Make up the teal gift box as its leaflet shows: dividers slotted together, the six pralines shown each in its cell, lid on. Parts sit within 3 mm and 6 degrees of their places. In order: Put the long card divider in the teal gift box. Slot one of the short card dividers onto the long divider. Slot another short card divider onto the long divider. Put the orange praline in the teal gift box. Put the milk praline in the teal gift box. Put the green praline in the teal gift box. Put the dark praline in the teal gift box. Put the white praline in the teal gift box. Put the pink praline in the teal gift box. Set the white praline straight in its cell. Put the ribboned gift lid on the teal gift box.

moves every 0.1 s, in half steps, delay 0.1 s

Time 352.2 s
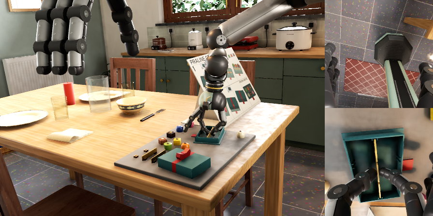C516 R536597507490599505406489534002t500488644i523582643m500507647r477582643e607486505 L479508352501600500545500589126t500576645i523426647m500426647r477426647e504424280

Ri500512493r500512493
Rt500497500i500512492m500505500r500512492
Ri500510494r500510494
Rt500501500i500508494r500508494
Ri500507495r500507495
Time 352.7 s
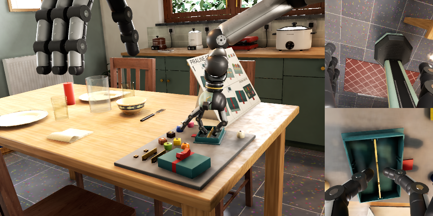C516 R536597507490599505406489534014t500483644i523597634m500515647r477597634e607486505 L479508352501600500545500589126t500576645i523426647m500426647r477426647e504424280

R502496498i500504497r500504497
R502494498
R500488500i500503497r500503497
R500482500
R502474498i500503497r500503497
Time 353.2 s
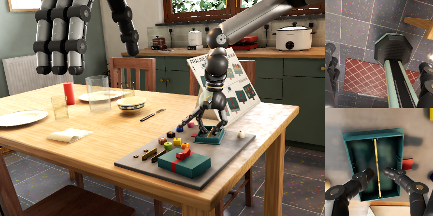C516 R536595507490599505406489534013t500484644i523600631m500515647r477600631e607486505 L479508352501600500545500589126t500576645i523426647m500426647r477426647e504424280

R497470492
R480468480500502498500
R458470466500506498500
R436474448498512496500
R421482434497516494500e402494486
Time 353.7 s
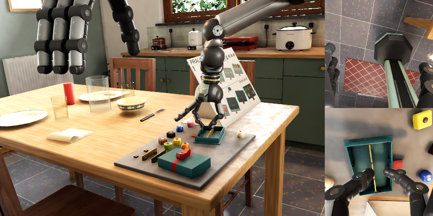C516 R530588502491599505407490537013t500484644i523600631m500515647r477600631e600483504 L479508352501600500545500589126t500576645i523426647m500426647r477426647e504424280

R410488425498518496500e387496473
R410494423498518496500e388500467
R412500424498516496500e389504459
R416506426498516496500
R425510437498516498500
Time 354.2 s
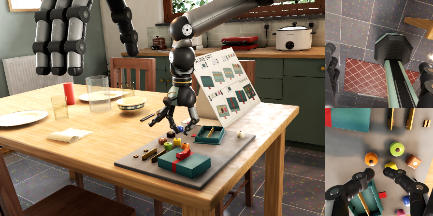C516 R505587483496600503414495551013t500484644i523600631m500515647r477600631e571484495 L479508352501600500545500589126t500576645i523426647m500426647r477426647e504424280

R438516448498514498500
R463518468
R480514482
R495508494
hold
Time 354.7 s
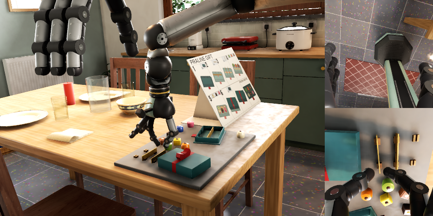C516 R493591473498600502419497558013t500484644i523600631m500515647r477600631e560488488 L479508351501600500545500589126t500576645i523426647m500426647r477426647e504424280

hold
hold
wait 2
R502498502
hold
hold
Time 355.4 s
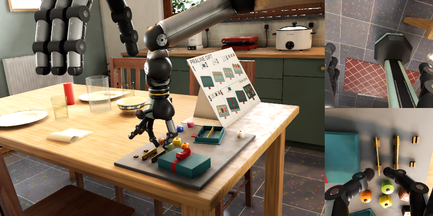C516 R493591473497600503418496558013t500484644i523600631m500515647r477600631e560488488 L479508351501600500545500589126t500576645i523426647m500426647r477426647e504424280

R502508500
R502518500498500500500
R502524500
R502522500
R502516498
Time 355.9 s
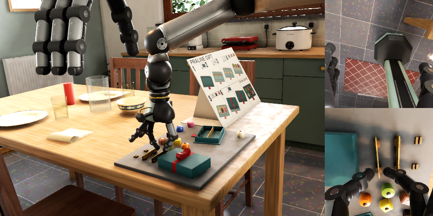C516 R493595473497600502418497558013t500484644i523600631m500515647r477600631e559491487 L479508351501600500545500589126t500576645i523426647m500426647r477426647e504424280

R502508498
hold
R502500500
Ri500502498m500498500r500502498
Rt500504501m500495500
Rm500495500
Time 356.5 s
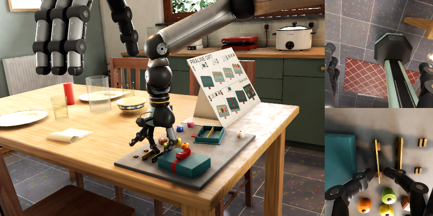C516 R493597473497600502418497558011t500484645i523600632m500513647r477600632e559491487 L479508351501600500545500589126t500576645i523426647m500426647r477426647e504424280

Rt500504500i500503497m500495500r500503497
Rt500505500m500495500
Rt500506500m500495500
Rm500495500
Rt500501499m500498499
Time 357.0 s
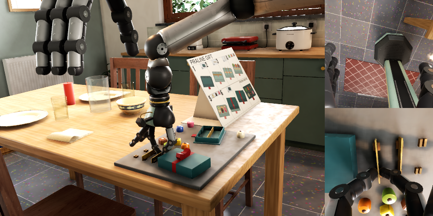C516 R493597473497600502418497558000t500490645i523599632m500508647r477599632e559491487 L479508351501600500545500589126t500576645i523426647m500426647r477426647e504424280

Rt500503498i500502498m500493496r500502498
Rt500504497i500499501m500490495r500499501
Ri500496503m500491496r500496503
Rt500505498i500495504r500495504
R502490500
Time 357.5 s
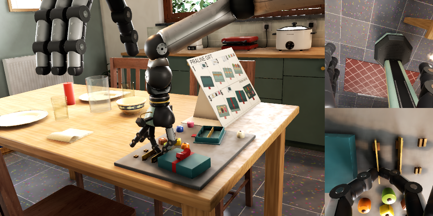C516 R493597473497600502418497558000t500491644i523595635m500506646r477595635e559491487 L479508351501600500545500589126t500576645i523426647m500426647r477426647e504424280

R502482500i500495503r500495503
R502474500e498482500
R504470500
R515466509500494500500i500495503r500495503
R526468519500484500500i500494504r500494504
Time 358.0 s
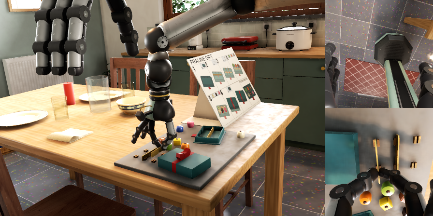C516 R494591474497600502418497556000t500491645i523590639m500506646r477590639e561487489 L479508351501600500545500589126t500576645i523426647m500426647r477426647e504424280

R535474527500458500500
R541484532500432500500
R550488539500418500500e543474524
R557490545500416500500e549472525
R561490548502416500500e551476523
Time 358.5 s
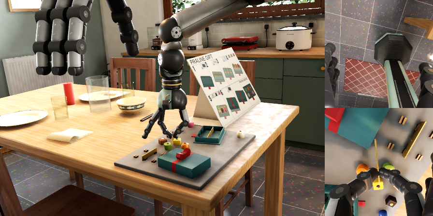C516 R506586483497600500400497500000t500491645i523584642m500506646r477584642e573480496 L479508351501600500545500589126t500576645i523426647m500426647r477426647e504425280

R561494548502416502500e555484523
R561498548500416500500e550484519
R561502548500416500500e550490517
R557504546500416500500e548504515
R555508545502420500500e546510513
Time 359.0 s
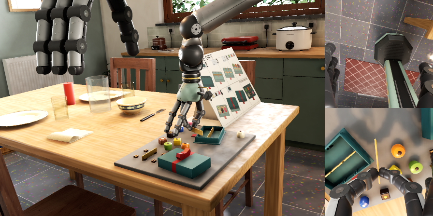C516 R522586496497600497429496430000t500491645i523584643m500506646r477584643e588477501 L479508352501600500545500589126t500576645i523426647m500426647r477426647e504424280

R546508536502426500500e537516510
R535508527502438500500
R524512518500466500500
R517514512500488500500
R513510507
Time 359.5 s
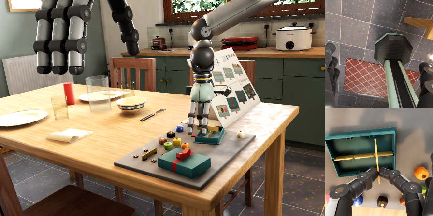C516 R531590504499600496466496406000t500491645i523584643m500506646r477584643e596480503 L479508352501600500545500589126t500576645i523426647m500426647r477426647e504425280

hold
hold
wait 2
R500498498
R500498496
R500498496
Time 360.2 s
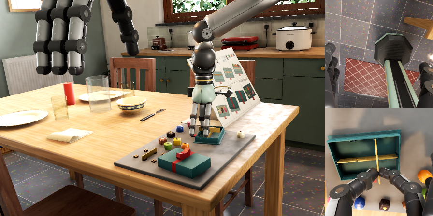C516 R531590504499600497465496406000t500491645i523584643m500506646r477584643e596480503 L479508352501600500545500589126t500576645i523426647m500426647r477426647e504425280

hold
hold
hold
R500502500496498500500
R500506502492498501500
R500508500492500501500
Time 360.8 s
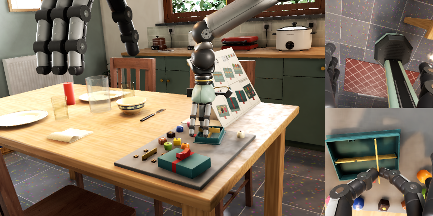C516 R531591504499600494466494406000t500491645i523584643m500506646r477584643e595481503 L479508352501600500545500589126t500576645i523426647m500426647r477426647e504425280

R500508498
R502508498
R502508498
R502510498
R502510498
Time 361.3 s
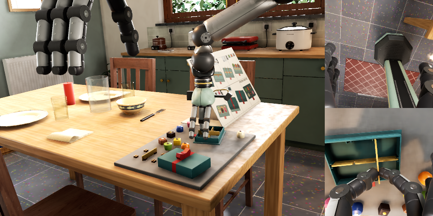C516 R530594504499600492466492406000t500491645i523584643m500506646r477584643e594482503 L479508352501600500545500589126t500576645i523426647m500426647r477426647e504425280

R502510500
R500510500
R500508498
R502506498
R502504498
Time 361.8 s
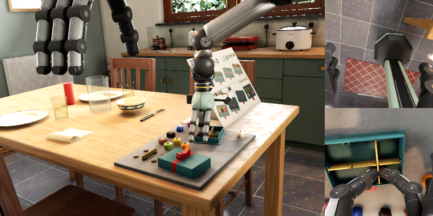C516 R530597504499600492466492406000t500491645i523584643m500506646r477584643e594484503 L479508352501600500545500589126t500576645i523426647m500426647r477426647e504425280

hold
R502498498
hold
hold
hold
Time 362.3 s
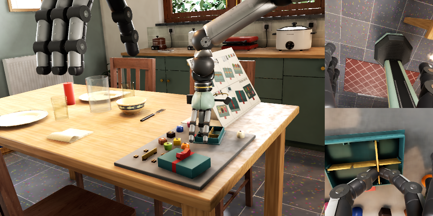C516 R530597504499600492466492406000t500491645i523584643m500506646r477584643e594484503 L479508352501600500545500589126t500576645i523426647m500426647r477426647e504425280

hold
hold
Rt500504499m500495498
Rt500501500m500498500
Rt500499500m500501500
hold
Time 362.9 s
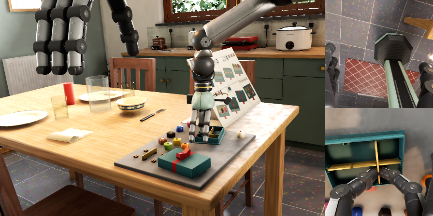C516 R530597504499600492466492406000t500491645i523584643m500507647r477584643e594484503 L479508352501600500545500589126t500576645i523426647m500426647r477426647e504425280

Rt500499500
Rt500499500m500501500
Rt500496500m500504500
Rt500493500i500507496m500508500r500507496
Rt500494500i500511492m500506500r500511492
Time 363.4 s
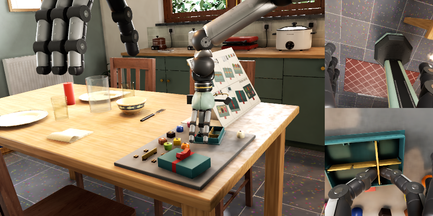C516 R530597504499600492466492406004t500488645i523584642m500509647r477584642e594484503 L479508352501600500545500589126t500576645i523426647m500426647r477426647e504425280

Rt500497500i500514490r500511493
Ri500511491r500508494
Ri500508493r500509493
Ri500505496
Rr500505496
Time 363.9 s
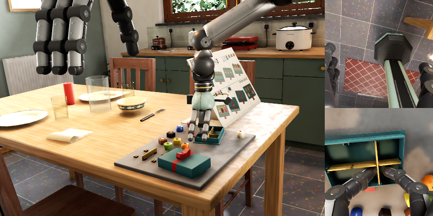C516 R530597504499600492466492406013t500484645i523601631m500514647r477600632e594484503 L479508352501600500545500589126t500576645i523426647m500426647r477426647e504425280

hold
R502496498
R502494498r500501499
R502490500
R502484500
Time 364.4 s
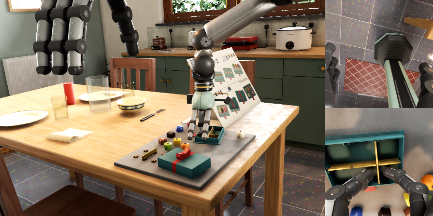C516 R530596504499600492466492406013t500484645i523602629m500514647r477602630e594483503 L479508352501600500545500589126t500576645i523426647m500426647r477426647e504425280

R502476498
R498470496
R485468487500508502500
R470470477500520502500
R457476468498546502500
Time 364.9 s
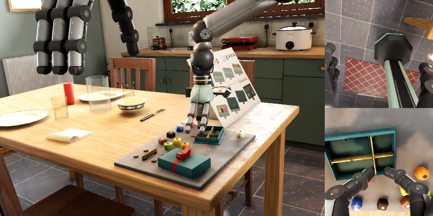C516 R527589502497600492460492409013t500484645i523602629m500514647r477601630e594481503 L479508352501600500545500589126t500576645i523426647m500426647r477426647e504425280

R448484463496570502500
R439488456496580502500e463508492
R430488449496582504500e455506489
R426490445496582504500
R424494443497586506500
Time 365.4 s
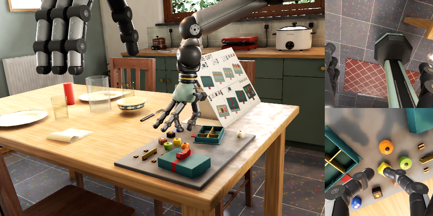C516 R509586490489599495410488458013t500484645i523602629m500514647r477601630e585483501 L479508352501600500545500589126t500576645i523426647m500426647r477426647e504424280

R426498445499586506500
R426502447501584506500
R426506447501582506500e422516462
R432508449501580506500
R443508457501574506500
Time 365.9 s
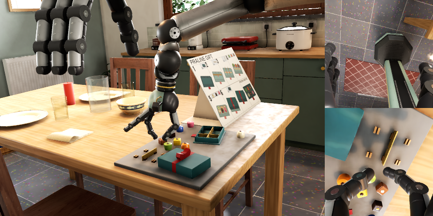C516 R491587478484599505405483526013t500484645i523602629m500514647r477601630e570488494 L479508352501600500545500589126t500576645i523426647m500426647r477426647e504424280

R461510470500558504500
R474514481500532502500
R483516488
R493510495
hold
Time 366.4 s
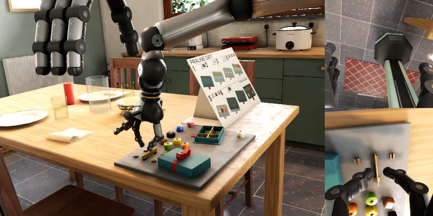C516 R481591471485598511420481557013t500484645i523602629m500514647r477601630e558493486 L479508351501600500545500589126t500576645i523426647m500426647r477426647e504424280

hold
hold
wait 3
R504498502
hold
R502498500
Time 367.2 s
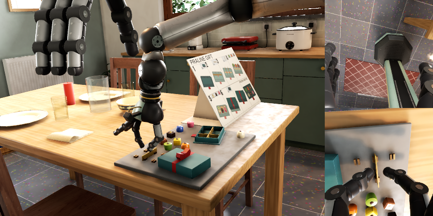C516 R482591472484598511420481557013t500484645i523602629m500514647r477601630e558493486 L479508351501600500545500589126t500576645i523426647m500426647r477426647e504424280

hold
R502500498
R502510498
R502518498
R500522498
R500520500
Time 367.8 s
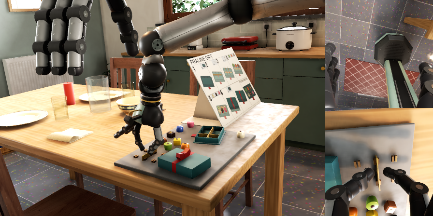C516 R482595471484598511420481556013t500484645i523602629m500514647r477601630e557495485 L479508351501600500545500589126t500576645i523426647m500426647r477426647e504424280

R502516500
R502510500
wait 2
Rt500502500m500498500
Rt500505500m500495500
Rm500495500
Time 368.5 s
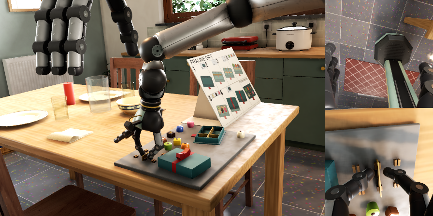C516 R482597471484598511420481557012t500484645i523602629m500514647r477601630e557497485 L479508351501600500545500589126t500576645i523426647m500426647r477426647e504424280

Rt500505500m500495500
Rt500505500m500495500
Rt500505500m500495500
Rt500505500m500495500
Rt500502499m500496498r500501499
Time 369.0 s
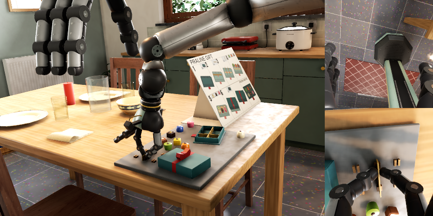C516 R482597471484598511420481557000t500490645i523602629m500508647r477601630e557497485 L479508351501600500545500589126t500576645i523426647m500426647r477426647e504424280

Rt500505497i500497503m500491495r500498502
Ri500494505r500495504
Rt500507497i500492506m500491496r500493505
R502496500i500493505r500494505
R502490500i500494505r500493505
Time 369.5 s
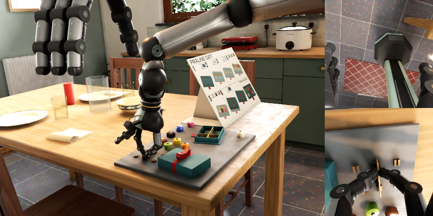C516 R481597471484598511420481557000t500491645i523597634m500506646r477597634e557497485 L479508351501600500545500589126t500576645i523426647m500426647r477426647e504424280

R502482500t500506498i500493504r500493504
R504474500i500493504r500496503
R506470501i500496503r500496502
R519466510500496500500i500494503r500495503e514476515
R536468520500484500500r500498501
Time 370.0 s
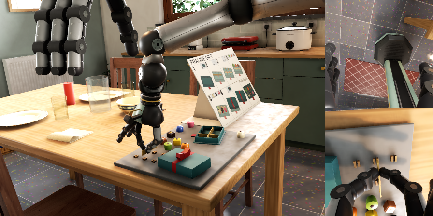C516 R482592472484598511420481556000t500491645i523588640m500507647r477588640e559493487 L479508351501600500545500589126t500576645i523426647m500426647r477426647e504424280

R556474535500456500500i500499500r500497501
R571480545500430500500i500498501r500497501
R586484556500418500500
R595484561500416500500e603474546
R597488563500416500500e600476534
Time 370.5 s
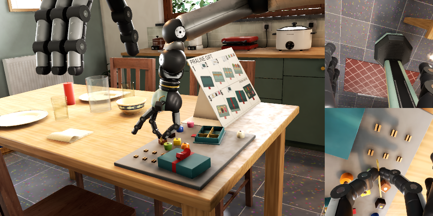C516 R500586483481598502402481507000t500491645i523583643m500507647r477583642e583486500 L479508352501600500545500589126t500576645i523426647m500426647r477426647e504425280

R595494563500416500500e591486525
R597500565502414500500e582486518
R597504563502414500500
R595508561500416500500
R588512557500418500500
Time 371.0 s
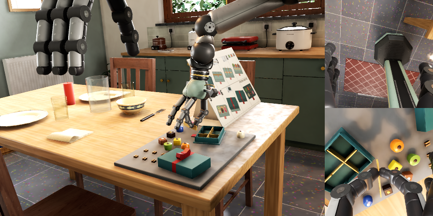C516 R526585500485598488426481435000t500491645i523582643m500507647r477583642e606483504 L479508352501600500545500589126t500576645i523426647m500426647r477426647e504425280

R571512547502428500500
R554512533502442500500
R534514521502468500500
R521514512502490498500
R512510503
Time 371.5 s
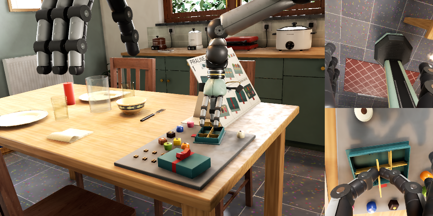C516 R541589510493598482466481408000t500491645i523582643m500507647r477583642e610484505 L479508352501600500545500589126t500576645i523426647m500426647r477426647e504425280

R504502500
hold
hold
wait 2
R500498496
hold
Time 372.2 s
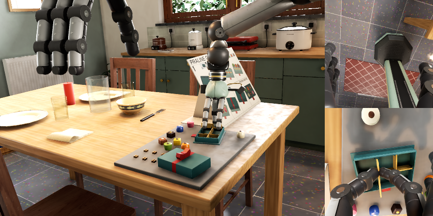C516 R542591510494598482466481408000t500491645i523582643m500507647r477583642e610484505 L479508352501600500545500589126t500576645i523426647m500426647r477426647e504425280

hold
hold
R500500498504500500500
R498502496508500497500
R498504496508500497500
R500508496
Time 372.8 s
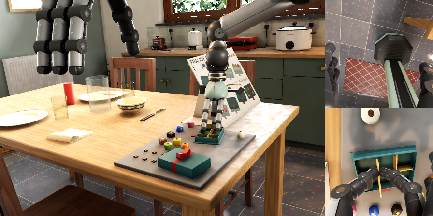C516 R541591510495599486466485407000t500491645i523582643m500507647r477583642e609484505 L479508352501600500545500589126t500576645i523426647m500426647r477426647e504425280

R502510496
R502508498
R502508498
R502510498
R502510498
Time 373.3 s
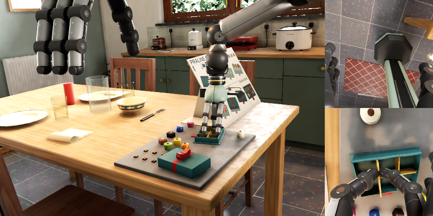C516 R542594510495599486466486407000t500491645i523582643m500507647r477583642e608485505 L479508352501600500545500589126t500576645i523426647m500426647r477426647e504425280

R500508498e488498501
R500508498
R500508498
R502506498
R502498498
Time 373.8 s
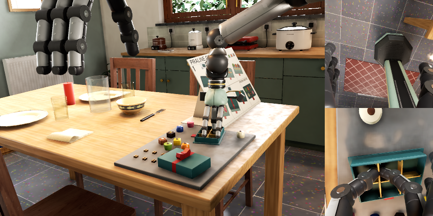C516 R541597510495599487466486407000t500492645i523582643m500507647r477583642e607485505 L479508352501600500545500589126t500576645i523426647m500426647r477426647e504424280

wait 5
Rm500492497r500499501
Rt500502499m500496499
Rt500499500m500501500r500500499
Rr500500499
Rt500499500r500501499
Rt500499500m500501500r500501500
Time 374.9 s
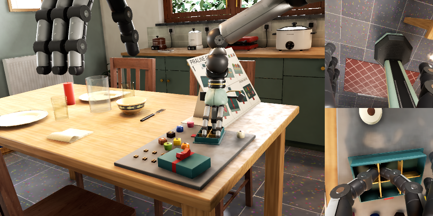C516 R542597510495599486466486407000t500490645i523582643m500508647r477582642e607485505 L479508352501600500545500589126t500576645i523426647m500426647r477426647e504424280

Rt500498500m500502500
Rt500494500i500504498m500506500r500503499
Rt500493500i500512493r500510494
R500496500t500495500i500513492r500515491
Ri500513491r500514490
Ri500510492r500510492
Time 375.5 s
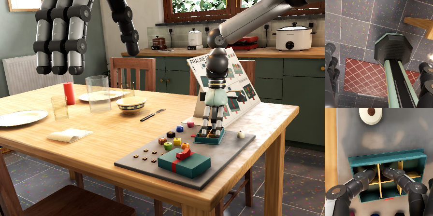C516 R542597510495599486466486407012t500484645i523593637m500514647r477594636e607485505 L479508352501600500545500589126t500576645i523426647m500426647r477426647e504424280

Ri500508494r500506495
hold
hold
Ri500501499
hold
R502492498
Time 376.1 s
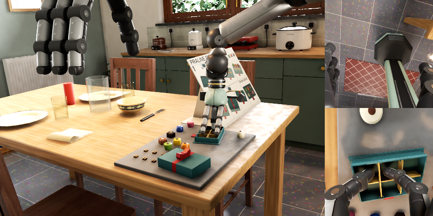C516 R541597510495599486466486407013t500484645i523602630m500514647r477602629e607485505 L479508352501600500545500589126t500576645i523426647m500426647r477426647e504424280

R502484498
R502472498
R502458498
R502456498
R500462496
